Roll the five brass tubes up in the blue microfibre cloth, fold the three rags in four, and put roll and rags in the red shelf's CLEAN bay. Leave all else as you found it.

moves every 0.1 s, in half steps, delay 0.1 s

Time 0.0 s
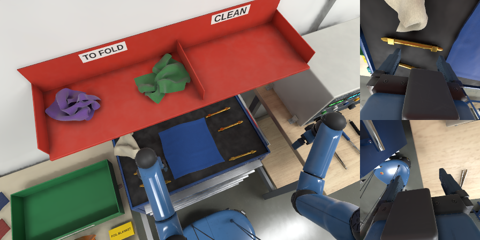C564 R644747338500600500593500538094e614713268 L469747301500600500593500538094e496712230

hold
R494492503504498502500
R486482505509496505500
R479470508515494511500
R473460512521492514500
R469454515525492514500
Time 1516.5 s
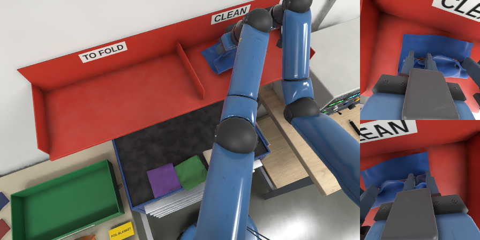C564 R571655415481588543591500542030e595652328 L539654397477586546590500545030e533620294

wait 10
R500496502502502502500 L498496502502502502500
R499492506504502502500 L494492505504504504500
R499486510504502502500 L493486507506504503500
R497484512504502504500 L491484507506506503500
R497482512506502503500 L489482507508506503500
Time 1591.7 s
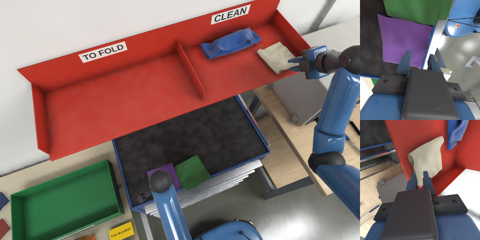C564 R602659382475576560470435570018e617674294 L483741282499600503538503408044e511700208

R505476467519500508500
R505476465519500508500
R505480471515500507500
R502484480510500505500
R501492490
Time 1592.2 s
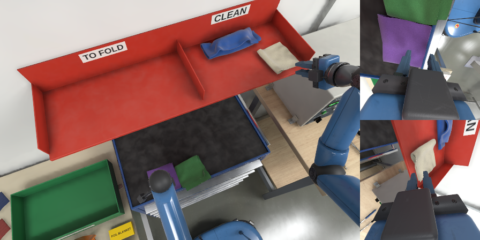C564 R603653373471563571476423559018e620682287 L483741282499600503538503408044e511700208

hold
hold
hold
hold
R495504486504500502518
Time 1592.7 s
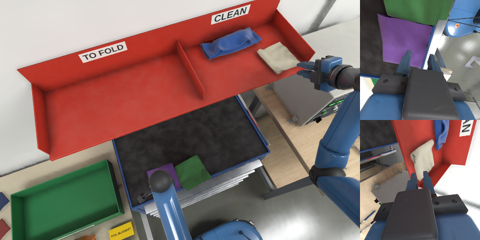C564 R603652372470562573476421557018e620682286 L483741283499600503538503408044e511700208

R489510471506500503500
R484514457508500503500
R479518450510500503500
R477522446510500505500
R477524446510498505500
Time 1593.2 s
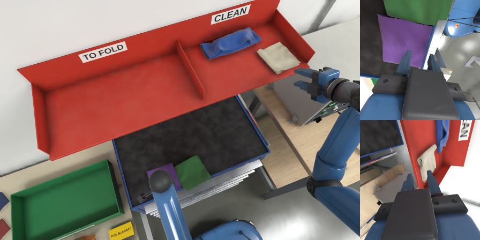C564 R600655364468556576478417552036e619689276 L483741282499600503538503408044e511700208

R473530446508498503500
R465538447506498501500
R457546450504496502500
R451552450502494502500
R449556448500492500500
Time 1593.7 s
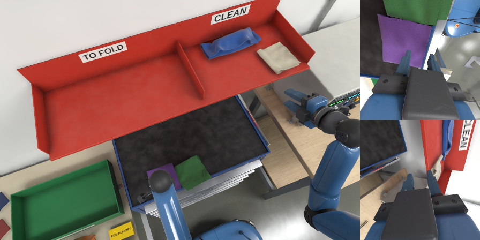C564 R591665349465550580480413545036e616699254 L483741282499600503538503408044e511700208

R449558448500492500500
R449558450500494500500
R449556450500494500500
R449556448500494500500
R449556448498494500500
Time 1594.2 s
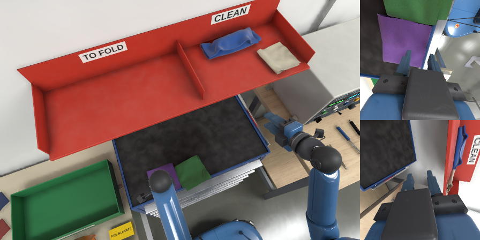C564 R577681335461549577477413544036e618703231 L483741282499600503538503408044e511700208

R449556448498492500500
R449558450500492500500
R451558450500494500500
R451556450500494502500
R449556450500494502500
